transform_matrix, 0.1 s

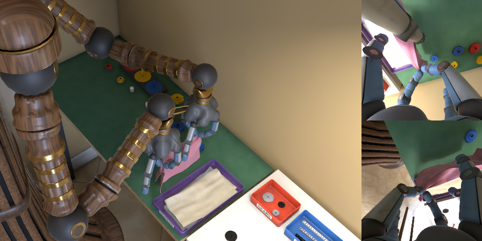R 415 -207 966, 0 0 -100, 66 -75 0, 1, tips 0 -6 175, 116 0 177, 3 15 174, -115 0 177. L 588 -135 964, -1 1 -100, -66 76 1, 0, tips 0 11 175, 116 0 177, 0 -8 173, -116 0 177. Base. Camera 47 -1104 2297, 29 59 -75, 91 -41 3
right matrix: 0.755 0.656 -0.001 0.415 0.656 -0.755 -0.002 -0.207 -0.002 0.000 -1.000 0.966; gripper: 0.001; thumb: 0.000 -0.006 0.175; index: 0.116 0.000 0.177; middle: 0.003 0.015 0.174; ring: -0.115 0.000 0.177
left matrix: -0.755 -0.655 -0.008 0.588 -0.655 0.755 0.013 -0.135 -0.002 0.015 -1.000 0.964; gripper: 0.000; thumb: 0.000 0.011 0.175; index: 0.116 0.000 0.177; middle: 0.000 -0.008 0.173; ring: -0.116 0.000 0.177
base: 0.000 0.000 0.000

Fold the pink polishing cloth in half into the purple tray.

right matrix: 0.799 0.602 -0.003 0.421 0.602 -0.799 0.000 -0.229 -0.002 -0.001 -1.000 0.963; gripper: 0.000; thumb: 0.000 -0.001 0.172; middle: 0.000 0.007 0.170
left matrix: -0.794 -0.608 0.000 0.599 -0.608 0.794 -0.003 -0.168 0.001 -0.003 -1.000 0.962; thumb: 0.000 0.007 0.172; middle: 0.000 -0.003 0.169
